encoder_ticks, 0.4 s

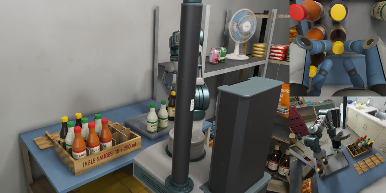R joints 57 -23 16 90 0 74 -79, 480 -354 215, 0 0 -100, 70 72 0, 40, tips 0 -30 157, 30 0 157, 0 30 157, -29 0 157. Torso joints 589. Base. Camera -469 641 613, 73 -60 -32, -63 -78 1
2693,1783,2235,3071,2045,2887,1152,40,0,-30,157,30,0,157,0,30,157,-29,0,157,589,0,0,2048

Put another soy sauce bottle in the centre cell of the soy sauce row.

2697,1774,2258,3134,2046,2802,1155,29,0,-21,157,22,0,157,0,22,157,-21,0,157,589,0,0,2048
